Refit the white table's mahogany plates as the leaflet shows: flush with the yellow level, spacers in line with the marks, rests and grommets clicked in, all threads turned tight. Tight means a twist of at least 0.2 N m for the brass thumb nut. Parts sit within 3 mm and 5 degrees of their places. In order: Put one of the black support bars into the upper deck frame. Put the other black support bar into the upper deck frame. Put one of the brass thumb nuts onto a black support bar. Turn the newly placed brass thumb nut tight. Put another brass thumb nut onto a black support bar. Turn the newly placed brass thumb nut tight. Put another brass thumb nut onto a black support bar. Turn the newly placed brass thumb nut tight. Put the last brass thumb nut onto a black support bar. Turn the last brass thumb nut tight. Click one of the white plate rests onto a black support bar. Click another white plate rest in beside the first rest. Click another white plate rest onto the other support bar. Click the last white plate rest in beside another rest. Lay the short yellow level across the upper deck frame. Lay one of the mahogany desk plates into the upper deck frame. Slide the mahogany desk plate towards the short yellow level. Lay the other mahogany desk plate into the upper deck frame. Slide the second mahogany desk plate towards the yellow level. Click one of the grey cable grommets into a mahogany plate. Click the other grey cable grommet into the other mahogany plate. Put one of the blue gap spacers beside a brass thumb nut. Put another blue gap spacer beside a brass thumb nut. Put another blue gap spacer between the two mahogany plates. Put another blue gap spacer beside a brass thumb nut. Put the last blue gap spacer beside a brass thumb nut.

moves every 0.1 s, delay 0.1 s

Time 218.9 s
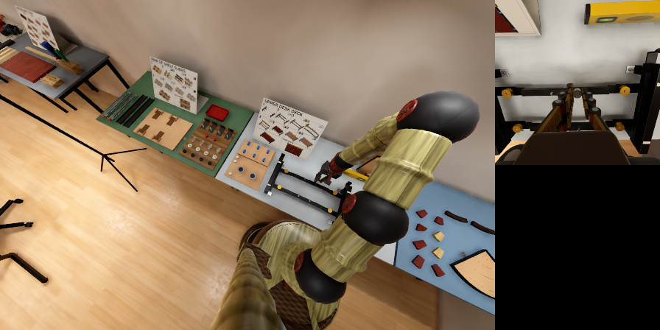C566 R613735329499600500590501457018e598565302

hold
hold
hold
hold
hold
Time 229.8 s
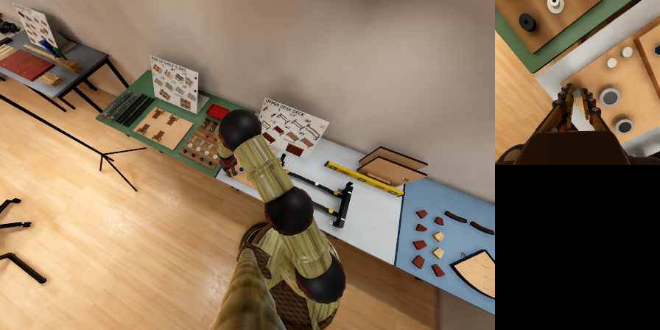C566 R480749346500600500585500553018e503584308

R523456497500513500500
R546464495499516500500
R564478494499516500500
R570489494500516500500
R571496493500515499500
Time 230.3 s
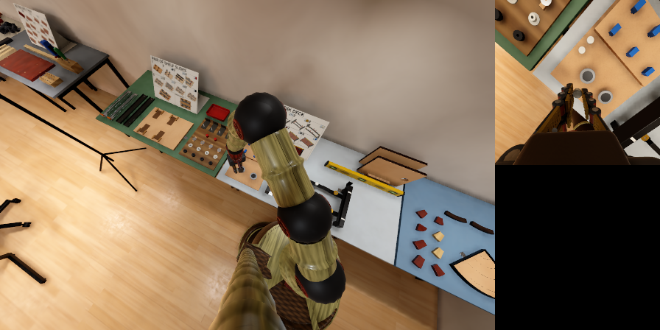C566 R495731345499600500595500533018e516567305

R571498492500515499500
R570499492500514499500
R571499492500514499500
R572499492500515499500
R573499492500515499500
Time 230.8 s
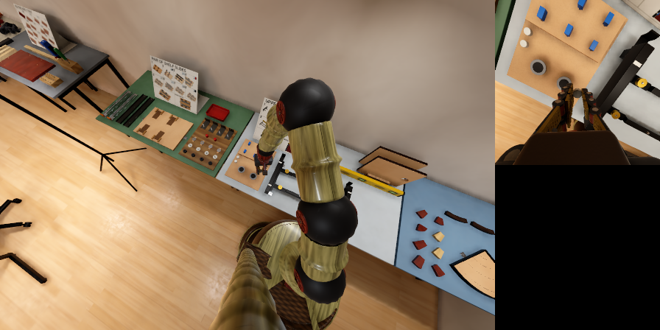C566 R530731342499600501600501507018e538562308

R572499493500514499500
R572499492499514499500
R572499492499514499500
R572499492500514499500
R570500492500514498500
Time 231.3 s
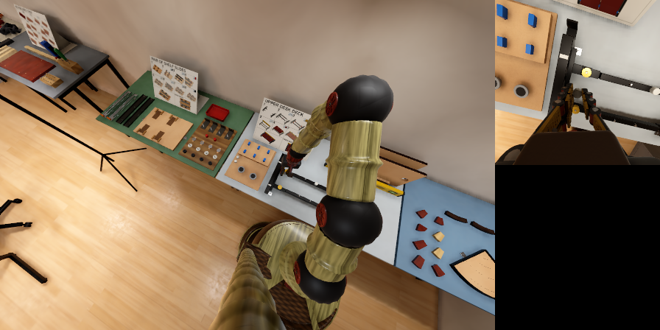C566 R566731339499600500598501482018e564561308

R567501493500514498500
R557504494500513499500
R545508496500511499500
R526513497500508499500
R510516499
